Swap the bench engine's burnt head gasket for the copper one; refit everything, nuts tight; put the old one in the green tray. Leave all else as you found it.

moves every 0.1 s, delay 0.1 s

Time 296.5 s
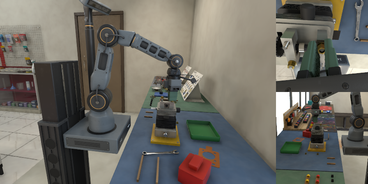C514 R545560440500600500529500404012e466480441

R501499500500442500500
R501499501500443500500
R501499501500443500500
R501499501500443500500
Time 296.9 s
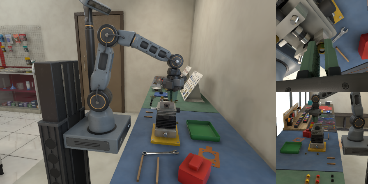C514 R545560440500600500594500467012e466480441

R501499501500443501500
R501499500500443501500
R501499500500442501500
R501499500500443500500
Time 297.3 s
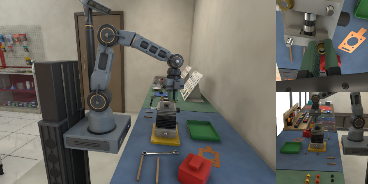C514 R545559440500600500587500549012e466480441

R501499501500443500500
R501499501500443501500
R501499500500447501500
R501500500501466500500
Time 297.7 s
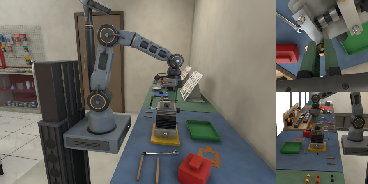C514 R546559440500600499534501594012e466480441

hold
hold
R501500500500500500500
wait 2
R500497500
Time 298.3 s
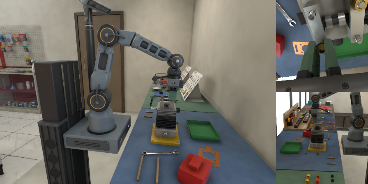C514 R546559440500600500523500597012e466480441

R500495500
hold
hold
hold
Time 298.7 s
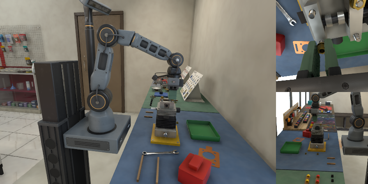C514 R546558440500600500523500597012e465480441

R500493500
R501485502500502500500
R503480508500510500500
R506481516500519500500
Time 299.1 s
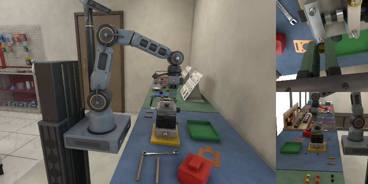C514 R546553442500600500529500596012e464480441

R510490526500530500500
R512501533500538500500
R515509538500544499500
R516514541500547499500
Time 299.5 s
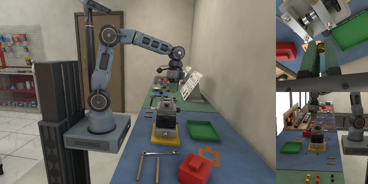C514 R551552455500600500573500568012e469481443

R516517542500549499500
R515519542501550499500
R514520542501551499500
R513522540501551499500
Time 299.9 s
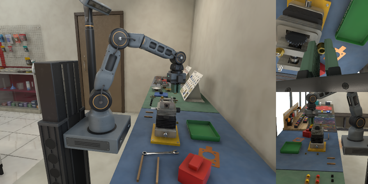C514 R557558471500600500599500511012e480485449

R510525538501551499500
R506528535501551499500
R501533529500549500500
R496539523500546500500
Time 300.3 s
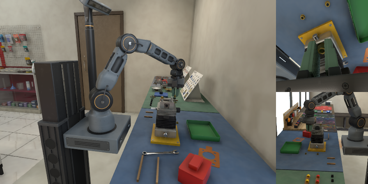C514 R560570486500600500581500441012e488490457

R493544514501538499500
R492546505501528499500
R493549497501518500500
R494550493500511500500
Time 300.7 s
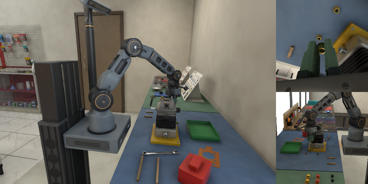C514 R557589491500600500542500409012e493494461

R494551489500505500500
R495549487500502500500
R497536490
R499520496500500500513
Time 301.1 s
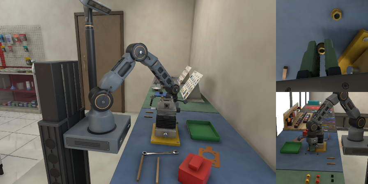C514 R555610487500600500535500406012e501500462

R499508500
hold
hold
hold
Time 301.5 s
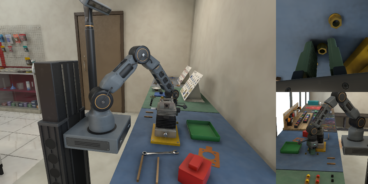C514 R555613486500600500535500406025e501501463

hold
R500492500
R500482500500503499500
R496467503500520499500
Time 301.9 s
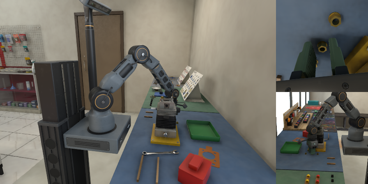C514 R555608486500600500530500405025e500500462

R492456506500538500500
R490450505500546500500
R490451501500548500503
R489453496500548500500
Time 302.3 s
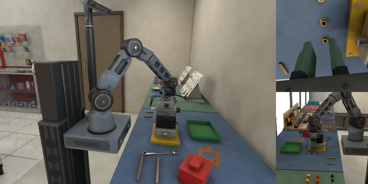C514 R551590488500600500473500404025e488491458

R488455492500548500500
R488458486500548500500
R487460480500548500500
R487462474500548500500
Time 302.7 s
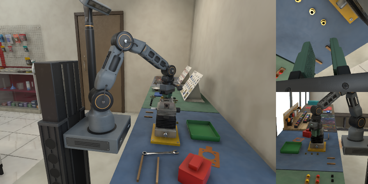C514 R546571483500600500417500444028e476484452

R486463470500548500500
R486466466500548500500
R486468465500548499500
R486473466500548500500
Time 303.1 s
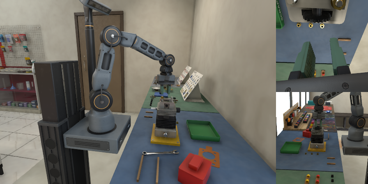C514 R540556469500600500401500512028e463480444

R487480469500548500500
R490494474500548500500
R493505481499545500500
R497507490499528500500
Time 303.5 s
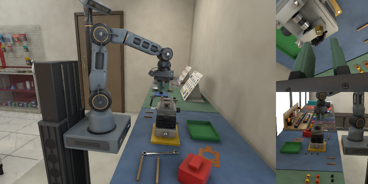C514 R535553457500600500435500576028e455479442

R500503497500510500500
hold
R500500500
R500502500500500500496
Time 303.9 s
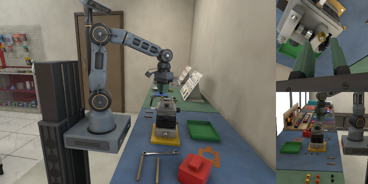C514 R535553457500600500438500579028e455479442

R499510500
R499518500500499500500
R500518500
R500513500
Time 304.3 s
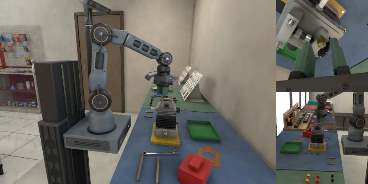C514 R535560457500600500438500578024e457479442

R500507500
hold
hold
R500499500500500500476
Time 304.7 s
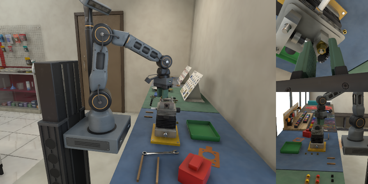C514 R535561457500600500438500578024e458479442

hold
hold
R500500500
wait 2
R500500500500476500500
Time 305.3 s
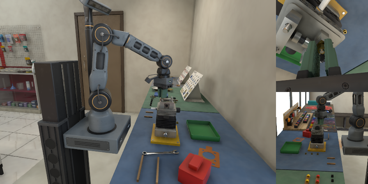C514 R535561457500600500438500578012e458479442

R500500500500452501500
R500500500499443501500
R500500500500442501500
R500500500500442501500
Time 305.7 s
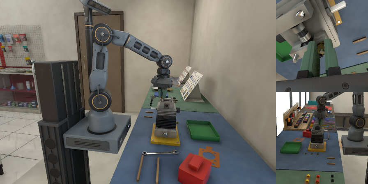C514 R535561457500600500403500524012e458479442

R501500500500442500500
R501500500500442500500
R501500500500442501500
R501500500500442501500
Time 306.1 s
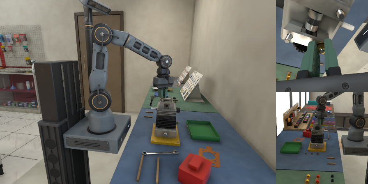C514 R535561457500600500418500442012e457479442

R501500500500442501500
R502500500500442500500
R502500500500442500500
R502500500500441500500
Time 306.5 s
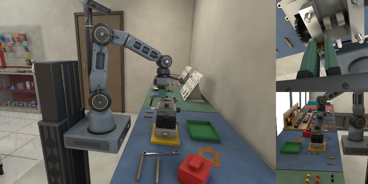C514 R535561457500600500490500401012e457479442

R502500501500441501500
R502500501500442501500
R502500501500442500500
R502500501500442500500
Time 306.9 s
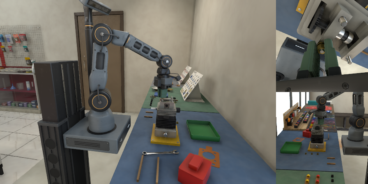C514 R535561457500600500576500435012e458479442

R501500501500442500500
R501500501500442500500
R501500502500442501500
R501500502500442501500
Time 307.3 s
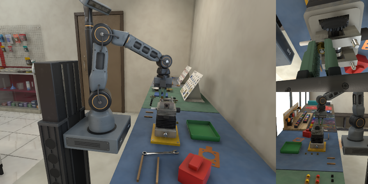C514 R535561457500600500600500504012e457479442

R501500502500442501500
R500500502501442501500
R500500501501442501500
R500499501500442501500
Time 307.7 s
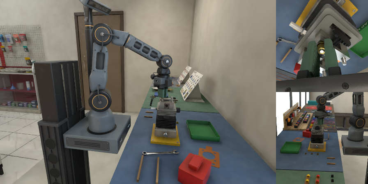C514 R535561457500600500563500578012e458479442

R500499501500445501500
R500500501500465500500
R500500501500487500500
hold
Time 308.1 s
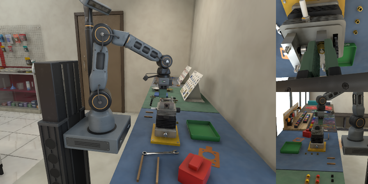C514 R535561457500600500505500600012e458479442

hold
R500500501500501500510
R500500501500501500508
hold
hold
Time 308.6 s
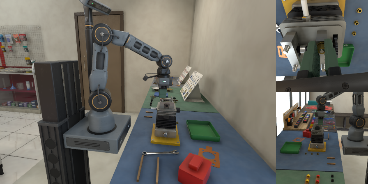C514 R535561457500600500504500600022e458479442

R500500500500504500500
R500500500500524500500
R500500500500546500500
R500500499500557499500
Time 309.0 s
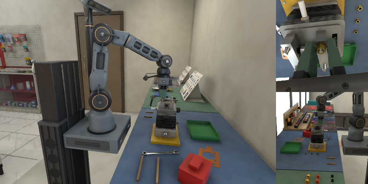C514 R535561457500600500528500596020e458479442

R500499499500559499500
R500499500500560499500
R500500500500560499500
R500500500500559499500
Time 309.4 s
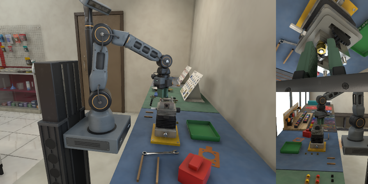C514 R535560457500600499591500541020e457479442

R500500500501559499500
R500500500501559500500
R500500500500559500500
R500500500500559500500
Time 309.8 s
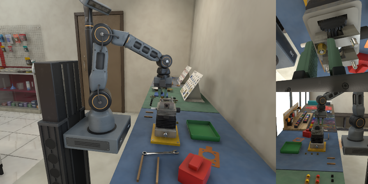C514 R535560457500600500585500447020e458479442

R500500500500559499500
R500500500500560499500
R500500500500560499500
R500500500500559500500
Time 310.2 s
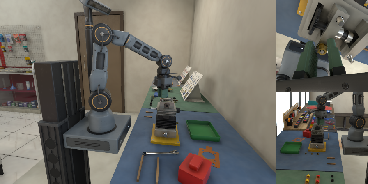C514 R535560457500600500524500403020e457479442

R500500500500559500500
R500500500500559499500
R500500500500559499500
R500500500500559499500
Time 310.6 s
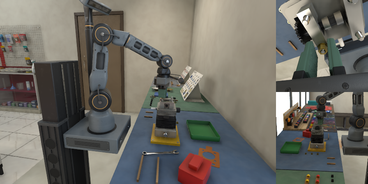C514 R535560457500600500442500419020e458479442

R500500500500559499500
R500500500500559499500
R500500500501560499500
R500500500501560499500
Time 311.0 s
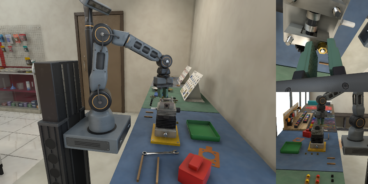C514 R535561457500600500400500504020e458479442

R500500499500555500480
R500500500500535500500
R500500500
R499500500500502500500
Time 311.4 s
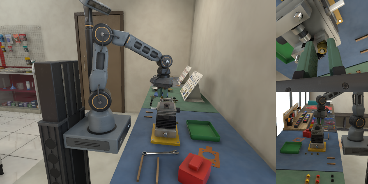C514 R535561457500600500416500554013e458479442

hold
hold
R500499499500496500500
R500499499500476500500
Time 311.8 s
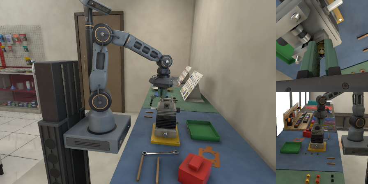C514 R535561457500600500416500554012e458479442

R500499499500454500500
R500499499500442501500
R500499499500440501500
R501499499500440501500
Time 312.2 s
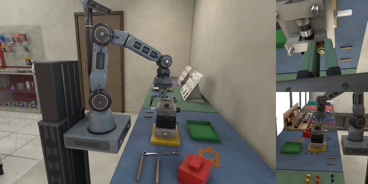C514 R535561457500600500402500480012e457479442

R501499499500440500500
R501499499500440500500
R502499500500440500500
R502499500500440500500
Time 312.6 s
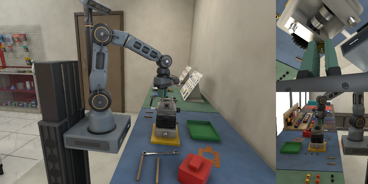C514 R535561457500600500443500418012e457479442

R502499500500440500500
R502499500500440500500
R502499500500440500500
R502499501500440500500
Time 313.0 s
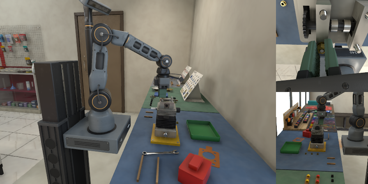C514 R535560457500600500526500404012e457479442

R502499501500440500500
R502499501500440500500
R502499502500440500500
R502499502500440500500
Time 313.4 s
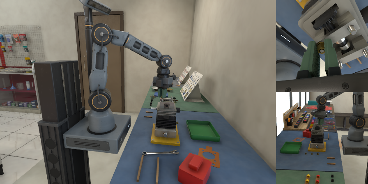C514 R535560456500600500591500458012e457479442

R501499502500440501500
R501499502500440501500
R501499502500440501500
R500499502500440500500
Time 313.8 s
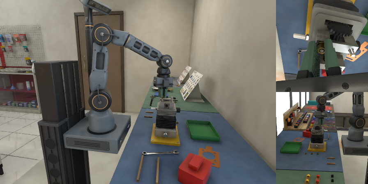C514 R535560456500600499585500552012e458479442

R500499502500440501500
R500499502500440501500
R500499502501444501500
R499499501501464501500
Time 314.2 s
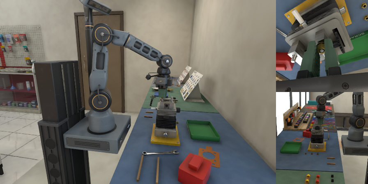C514 R535560457500600499526501597012e458479442

R499499501500486500500
R499499501500497500500
hold
hold
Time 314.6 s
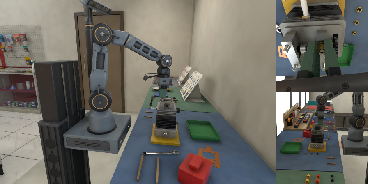C514 R535560457500600500505500600012e457479442

R499499501500500500510
R499499501500500500508
hold
hold
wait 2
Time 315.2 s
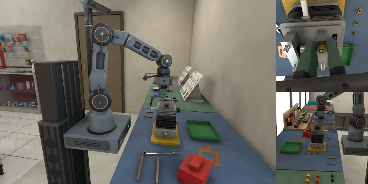C514 R535560457500600500505500600020e457479442

R500500500500504500500
R500500500500524500500
R500500500500546500500
R501500500500557499500
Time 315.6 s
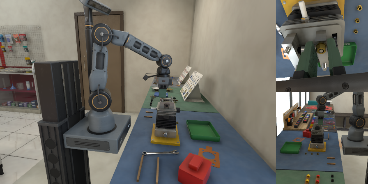C514 R535560457500600500538500593020e457479442

R500500500500559499500
R500500500500559499500
R500500500500559499500
R500500500500559499500
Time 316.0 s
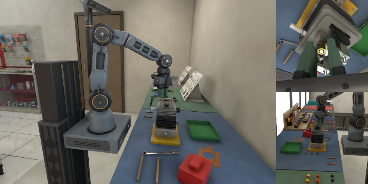C514 R535560457500600499591500541020e457479442

R500500500501559500500
R500500500501559500500
R500500499500560499500
R500500500500560499500
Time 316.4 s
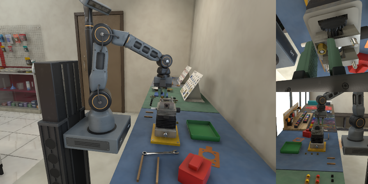C514 R535560457500600500585500447020e457479442

R500500500500559500500
R500500500500559500500
R500500500500559499500
R500500500500559499500
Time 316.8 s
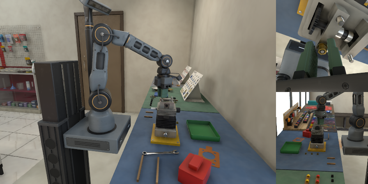C514 R535560457500600500524500403020e457479442

R500500500500559500500
R500500500500559500500
R500500500500559499500
R500500500500560499500
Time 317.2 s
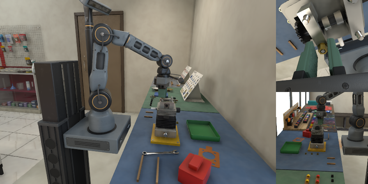C514 R535560457500600500442500419020e458479442

R500500500500560499500
R500500500500559499500
R500500500500559499500
R500500500500559499500
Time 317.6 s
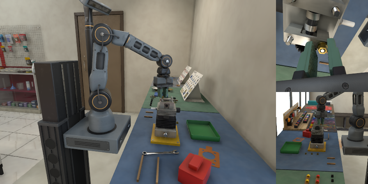C514 R535560457500600500400500493020e457479442

R500500500500555499480
R500500500500535500500
R500499499500513500500
hold
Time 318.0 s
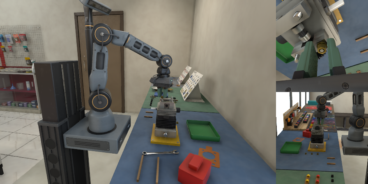C514 R535560457500600500415500553020e458479442

R500500500
R500500500500500500500
R500500500500496500500
R500500500500476500500
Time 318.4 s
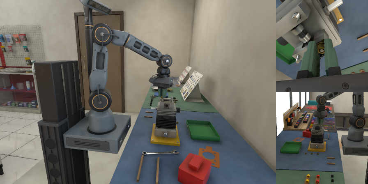C514 R535560457500600500415500553012e457479442

R500500500500454501500
R500500500500443501500
R500500500500441501500
R501500500500441501500
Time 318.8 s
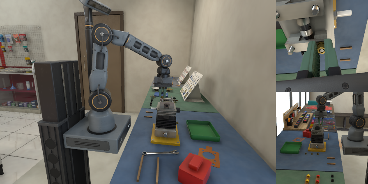C514 R535560457500600500400500490012e457479442

R501500500500441501500
R501500500500441501500
R501500500500440501500
R502500500500440501500
